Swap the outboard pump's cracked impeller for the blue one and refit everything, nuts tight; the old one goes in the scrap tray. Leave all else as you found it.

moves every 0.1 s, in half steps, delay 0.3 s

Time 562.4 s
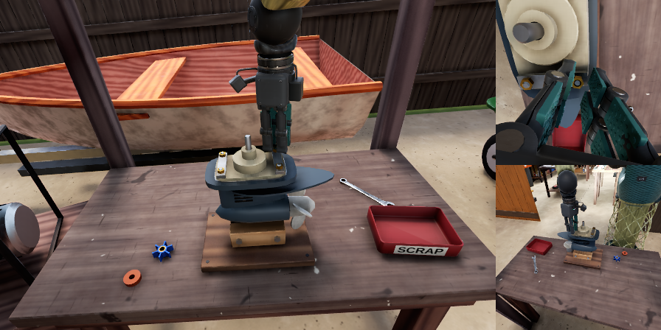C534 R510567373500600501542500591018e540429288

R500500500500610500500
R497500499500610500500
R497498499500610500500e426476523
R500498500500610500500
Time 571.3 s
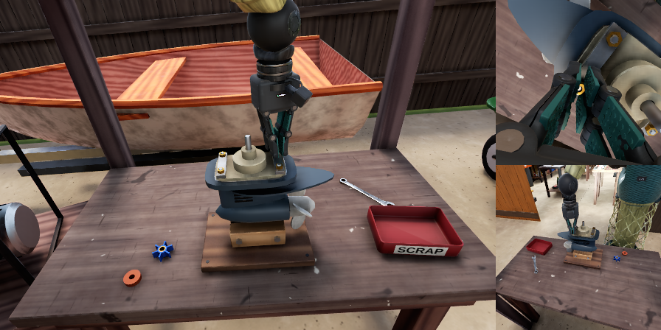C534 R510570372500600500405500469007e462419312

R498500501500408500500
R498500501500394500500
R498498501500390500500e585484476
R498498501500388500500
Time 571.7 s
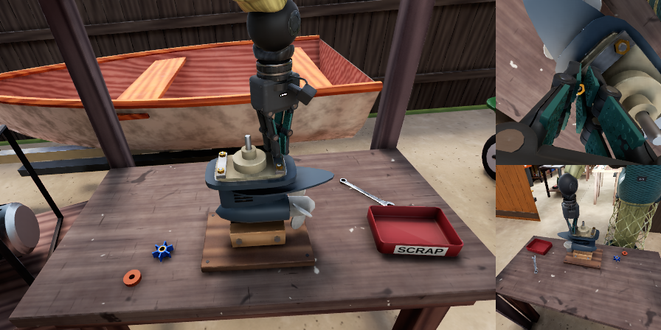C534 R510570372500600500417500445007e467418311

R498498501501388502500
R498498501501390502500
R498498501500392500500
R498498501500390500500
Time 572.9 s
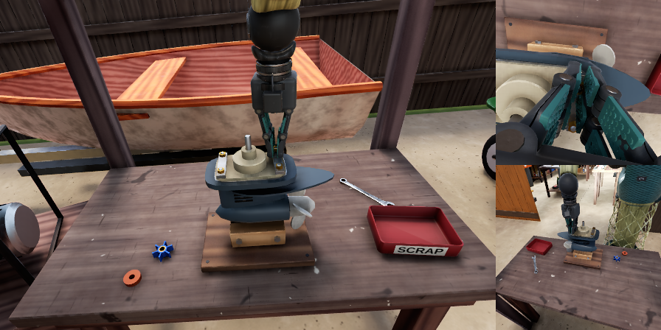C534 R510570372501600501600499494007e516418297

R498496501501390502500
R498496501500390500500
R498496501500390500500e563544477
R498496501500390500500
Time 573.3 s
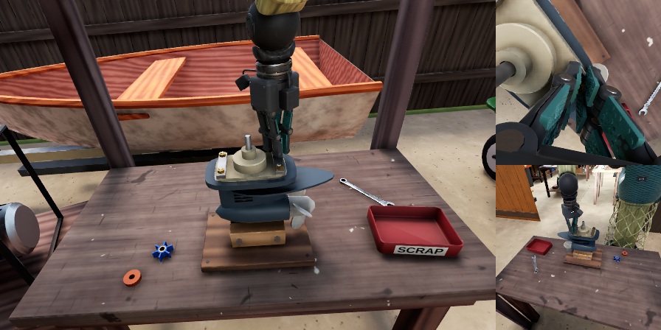C534 R510569372501600500572499569007e532425292

R498496501500390500500
R498496501500390500500e549544482
R498496501500388500500
R498496501500414500500
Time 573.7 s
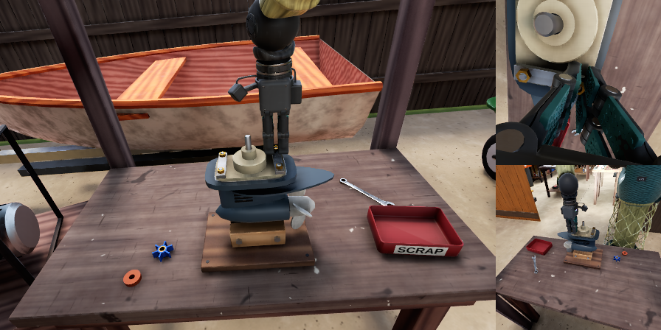C534 R510569372501600501497499600007e546434288

R498496501500458500500
hold
hold
R498496501500502500511
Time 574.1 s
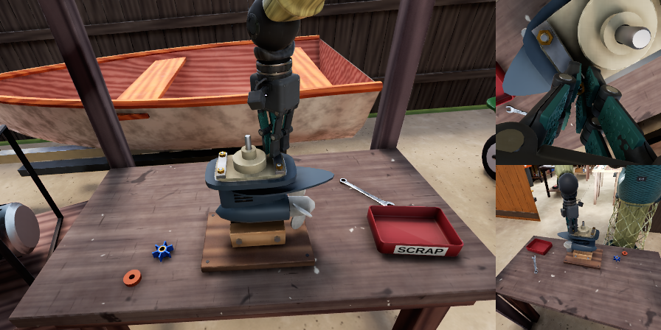C534 R510569372500600501428500570007e554443285

hold
hold
hold
R499500498500508500500
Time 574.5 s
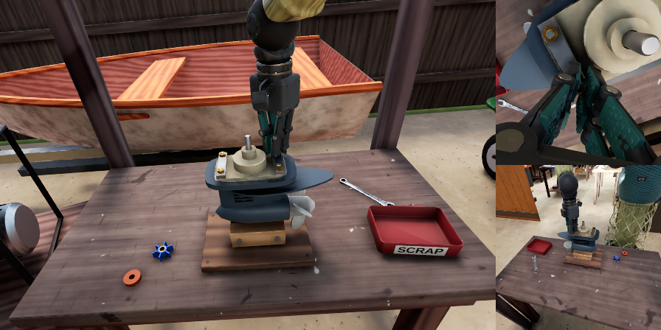C534 R510569372500600501425500566013e555443285

R500494500500546500500e491486500
R500486500500588500500
R500484500500608500500
R500486500500612500500e459456509
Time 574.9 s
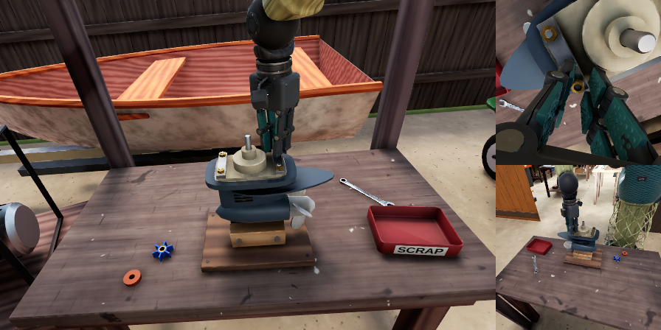C534 R510569372500600501427500568018e554442285

R498492501500610500500
R500498500501610502500
R500500500500610500500
R498498501500610500500
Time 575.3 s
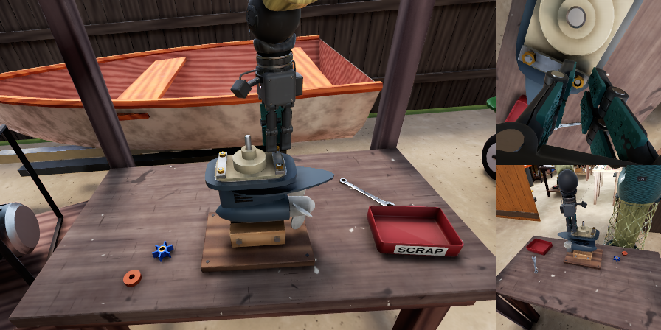C534 R510566373500600501492499600018e547434286

R498498501500612500500e436462522
R499500498500610500500
R502500499500610500500
R500500500500610500500
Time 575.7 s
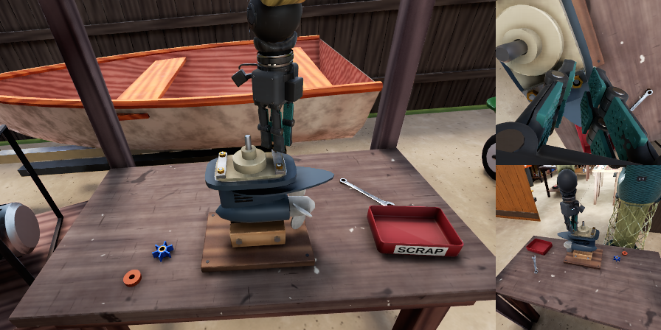C534 R510566373500600501568499573018e534425290

R498498501500610500500
R497498499500610500500e429480521
R499498498500610500500
R500500500501610502500
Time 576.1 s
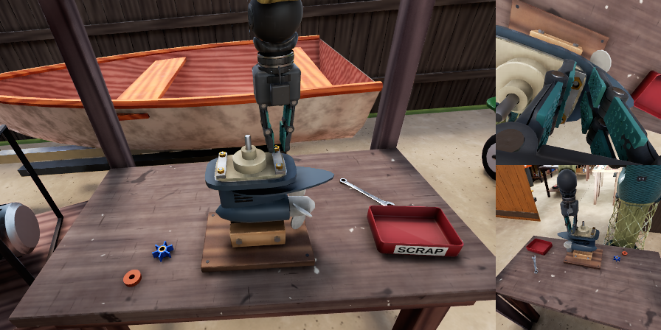C534 R510566373500600501600500498018e518417295

R498500501500610500500
R498500501498610501500
R500500500500610500500
R502500499500610500500
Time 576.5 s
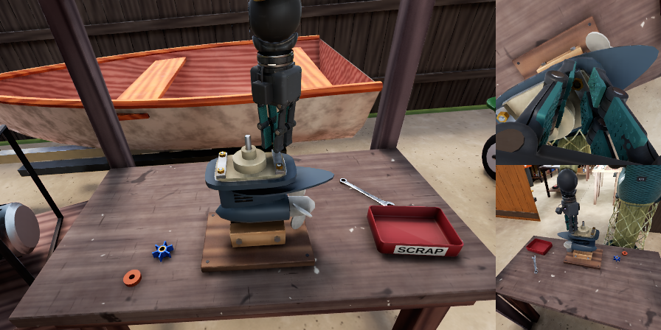C534 R510566373500600501566501425018e502413299

R499502498500608500500e430506523
R495506498500610500500
R496508497500610500500
R497508499500606500500
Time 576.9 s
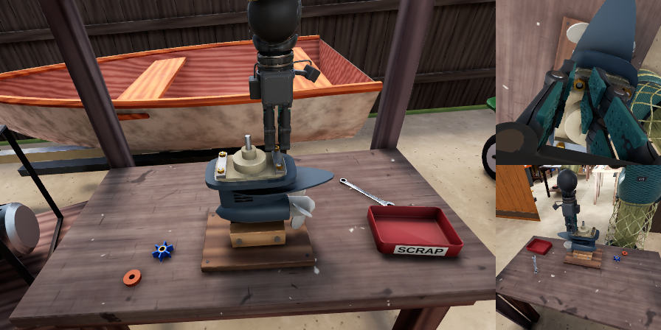C534 R510566373500600500488500401018e485413304

R497506499500588500500
R499506498500564500482
R502504499500534500500
hold
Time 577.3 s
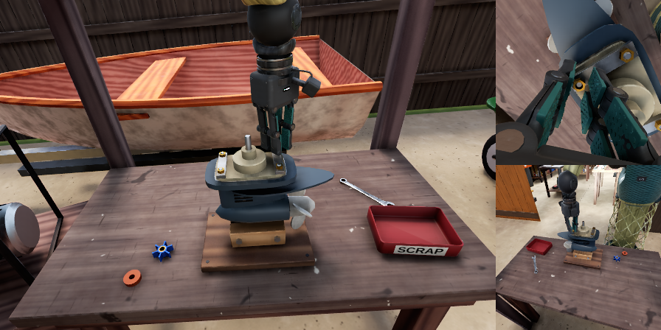C534 R510568372500600500419500442018e469416309

hold
R500500500500496500500
R500500500500476500500
R498500501500450500500
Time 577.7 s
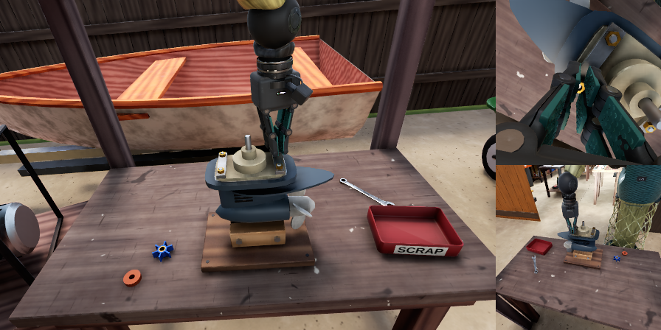C534 R510568372500600500405500469007e462418311

R498500501500422500500
R498500501500400500500e575482479
R498500501500390500500
R498498501500388500500
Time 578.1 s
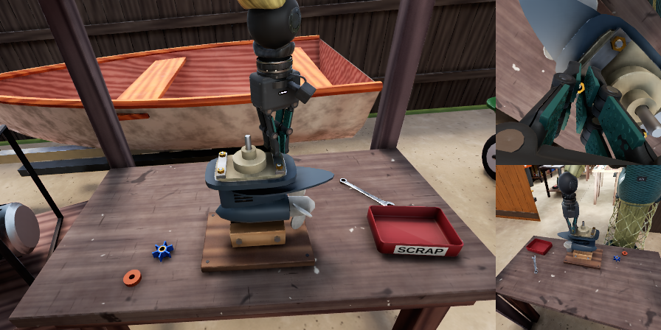C534 R510568372500600500413500452007e466417310

R498498501500388500500
R498498501500388500500
R498498501501388502500e586500473
R498498501501390502500
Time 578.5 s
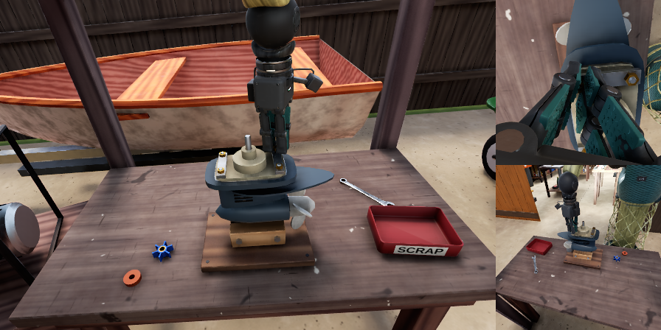C534 R510568372501600500473500404007e481414306

R498498501500390500500e584508474
R498498501500390500500
R498498501500392500500
R498498501500390500500
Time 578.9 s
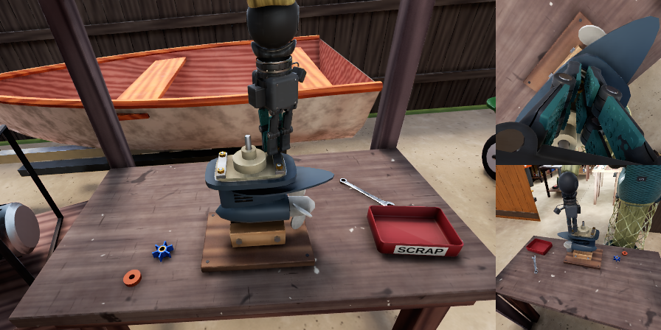C534 R510568372500600501554500416007e498414302

R498498501498388501500
R498498501498390501500e587532472
R498498501501390502500
R498500501501392502500
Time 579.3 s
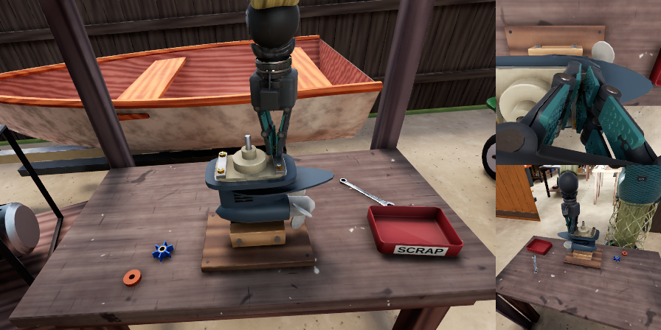C534 R510568372501600501599499483007e515417297

R498498501500390500500
R498498501500390500500e567542476
R498498501500388500500
R499498498500388500500
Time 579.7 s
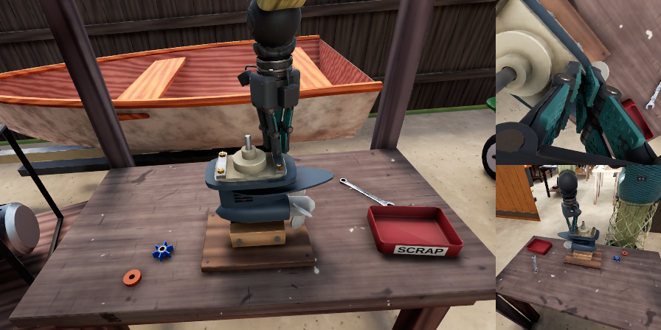C534 R510568372500600501579500561007e532424291

R499498498500390500500e553544480
R497498499500390500500
R500496500500390500500
R500498500500398500500e538538486
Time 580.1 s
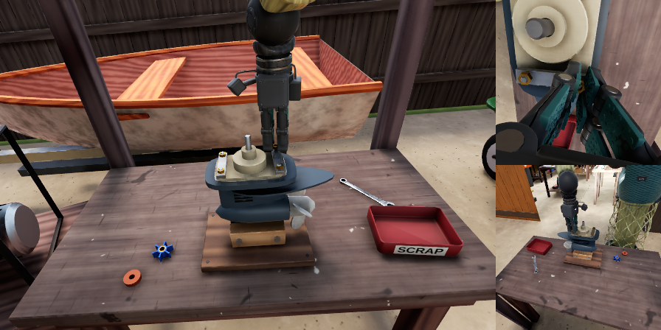C534 R510568372500600500507500600007e545433287

R498498501500436500500
R497500499500476500500
hold
hold
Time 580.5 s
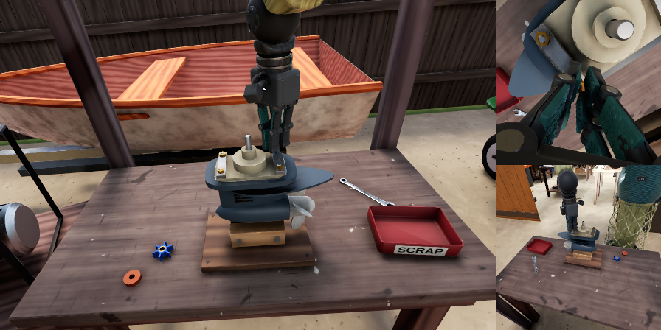C534 R510567372500600500433500574007e555442284

R500498500
hold
hold
R497498499
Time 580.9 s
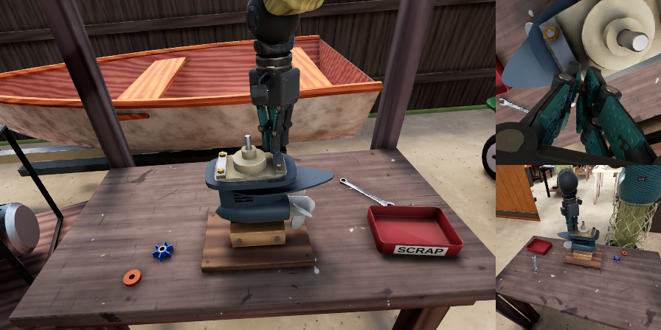C534 R509567372500600500425500566007e556443284

R496490500501498502500
R497478499
R493462499500504500500
R481442499500510500500
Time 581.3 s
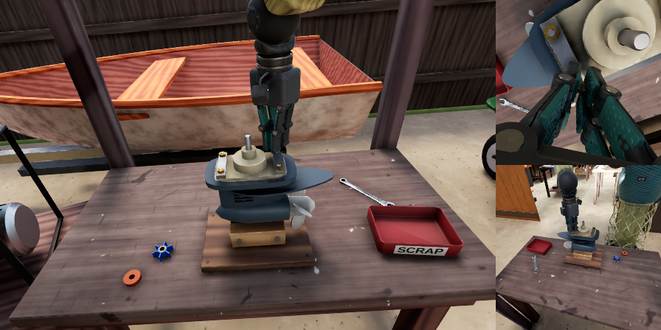C534 R510567372500600500425500566007e556443283

R456436499499514498500e478462494
R426446498499518498500e463460511
R403464499500524500500e448458526
R392482498500526500500e438462537
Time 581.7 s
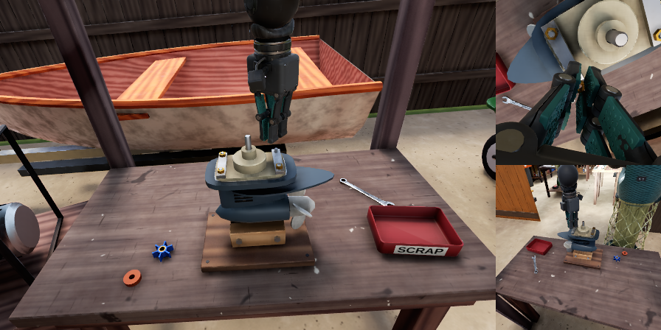C534 R508559372499600501427499568007e555439281

R391498497498528501500
R391506497499530503500
R392512498501530502500
R392520498500530500500e418480550
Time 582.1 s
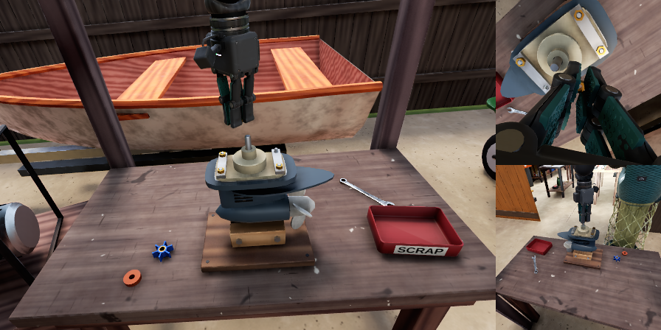C534 R489551372500600501439499579007e544430285

R393528498500532500500e417488553
R398538497501534502500
R402548497501534502500
R408558499501534502500
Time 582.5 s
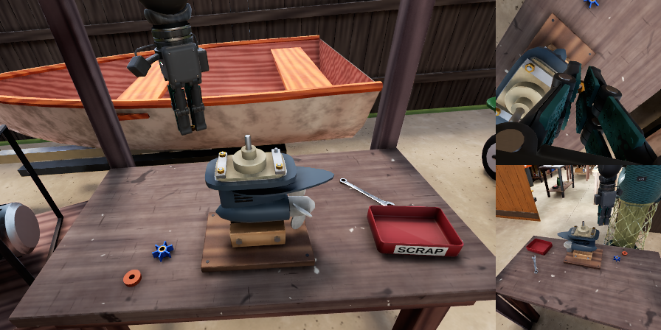C534 R465553371500600501459499591007e526424296

R415568499501534502500
R424576499500532500500
R435584497500532500500e412536551
R444590499501532502500e417542548
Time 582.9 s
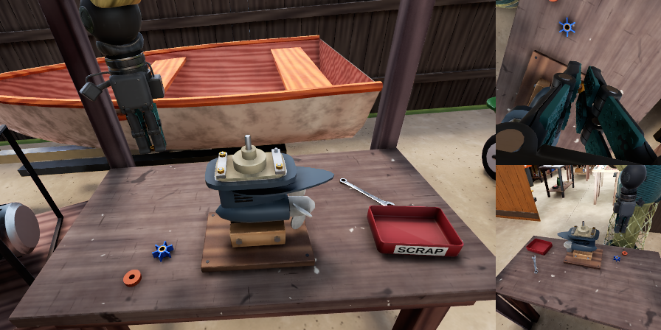C534 R443564370500600501484499599007e505423307

R453598498501532502500e417548548
R461600499501530502500
R468604500501528502500
R477604499502526499500
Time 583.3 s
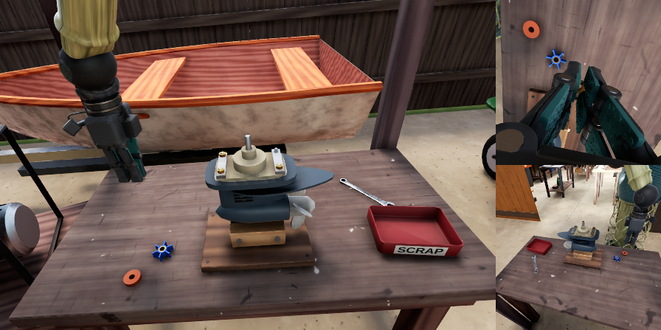C534 R429582369500600500509500600007e484431318

R484606500502526499500
R488604500500522500500
R495592498500518500500
R499568498503512501500
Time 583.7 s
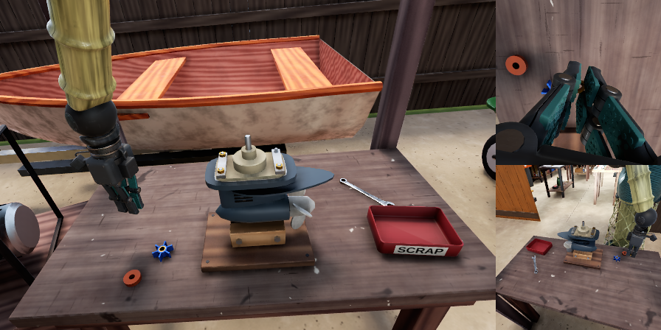C534 R421605369500600500530500595007e467444328

R500544500503508501500
R500526500e495524507
R500518500
R500514500
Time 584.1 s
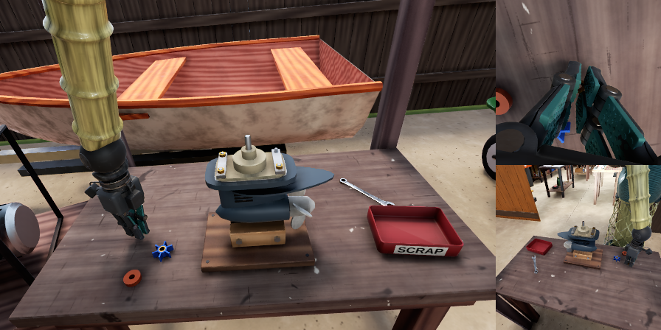C534 R420624369499600501543500590007e457458333

R500510500
R499506498
hold
hold
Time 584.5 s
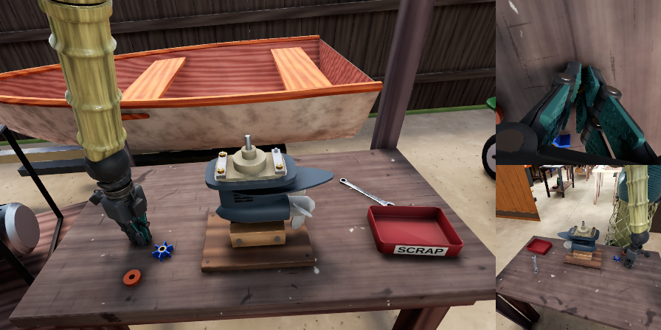C534 R420629369499600501545499590007e455462335

R500502500
R498498501498500501514
hold
R500498500
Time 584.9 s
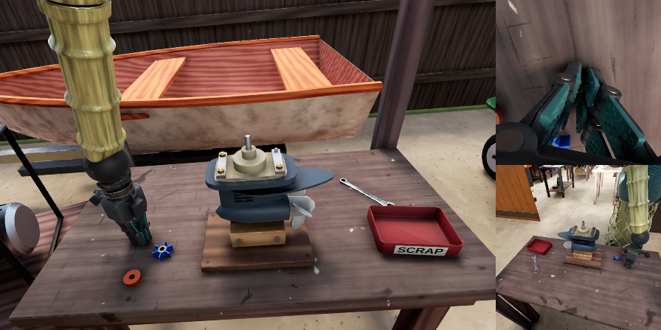C534 R420629369500600501545499590007e455462335

hold
hold
hold
R500484500
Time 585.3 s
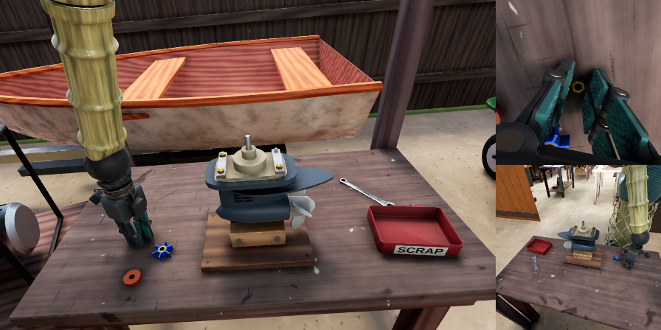C534 R420629369499600500545500589021e457462335

R500464500500504500500
R502438499500520500500
R503418498500538500510
R508406498500554500500
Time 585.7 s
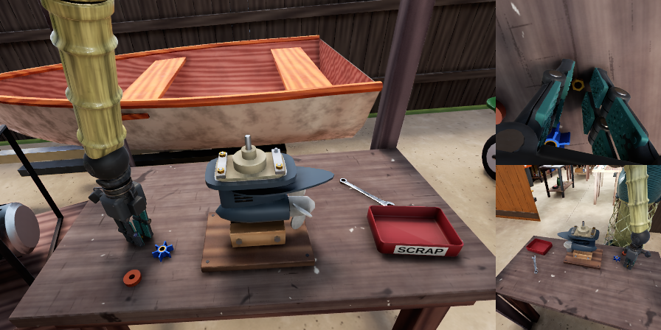C534 R420627369499600500545500589021e457461334

R512402498500566500500
R520402496498574501500
R528402493498580501500
R537406493498584501500
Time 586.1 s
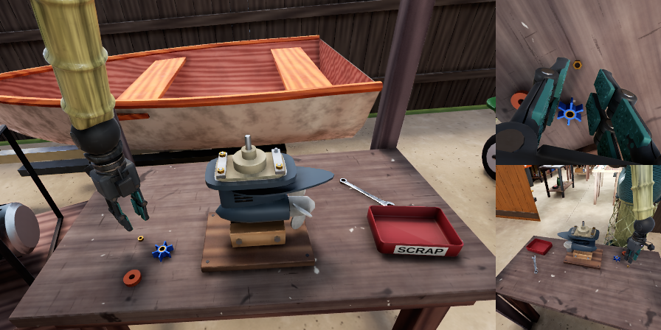C534 R421609369499600501571500570031e457446329

R544410489498588501500e505424447
R555416488497590499500e507428446
R564424487497592499500
R572434485498592501500
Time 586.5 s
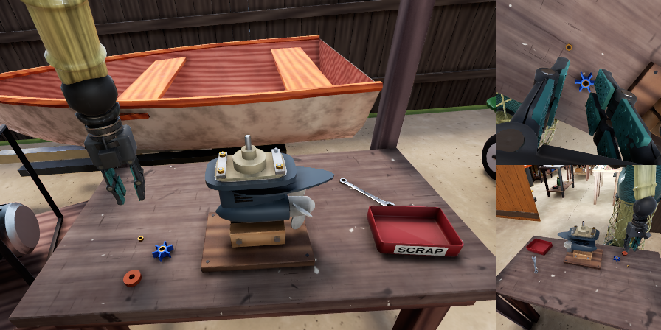C534 R428588368499600501599501517031e456427318

R578442484500590500500
R586450482500586500500
R590460480497584499500
R594470480497580499500
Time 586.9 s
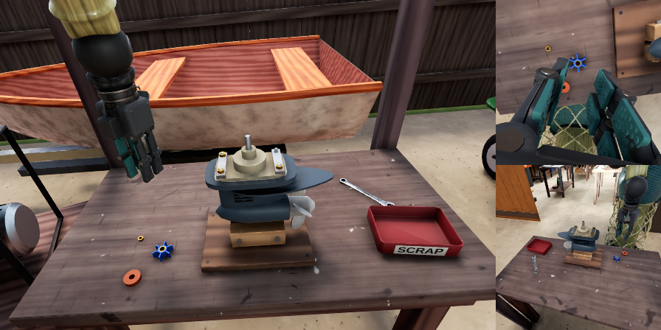C534 R442572365499600501586502449031e457412306

R597478481498574501500
R594484480500566500500
R588490481499556498500
R566496486499540498500e519496496
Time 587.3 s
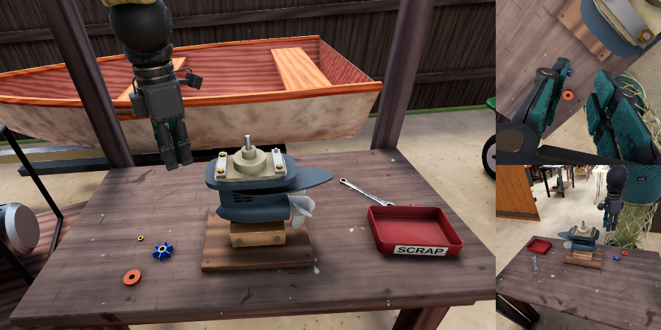C534 R462564361499600501540501408031e459404298

R544498492499522498500e518498499
R522500495499510498500e504500500
Re496502500
hold
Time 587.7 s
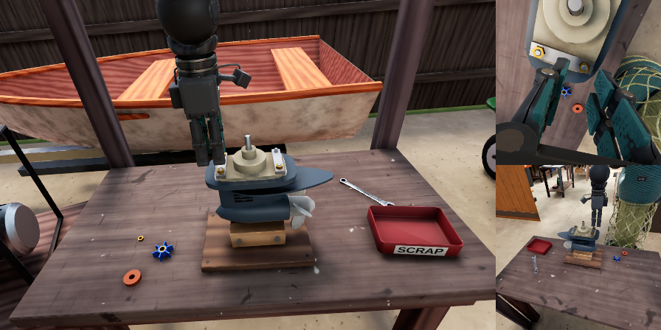C534 R479562358499600501504501400031e464402295

hold
R500504500500498500487
R502508499
R499518498
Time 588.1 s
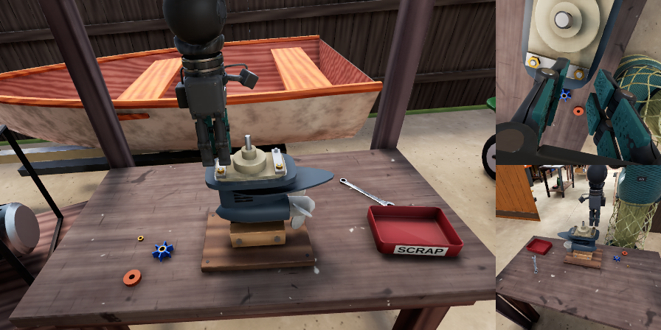C534 R481562357499600501501501400031e465402295

R497528499499500498500
R498532501
R500530500
R500518500
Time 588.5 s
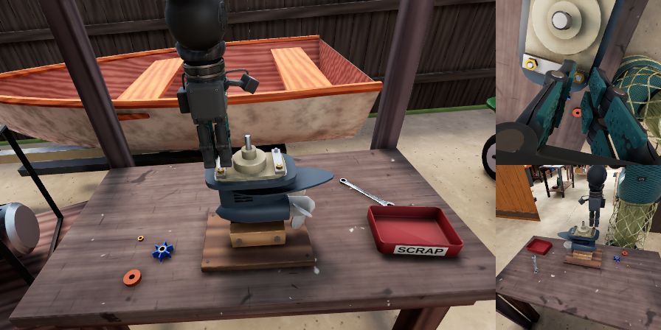C534 R481565357499600500502500400018e465403297

hold
hold
R502502499
R502502499500500500481
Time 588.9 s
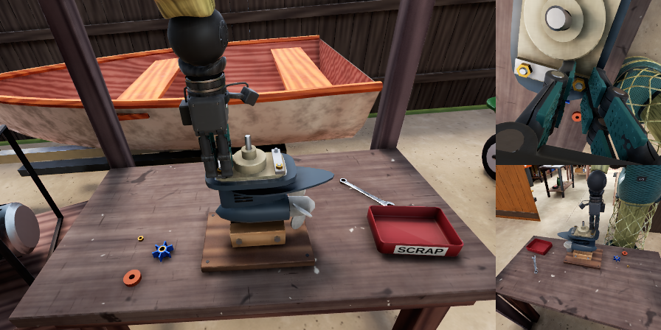C534 R481569357500600500502500400018e465407300

hold
hold
hold
R500502500500496500500
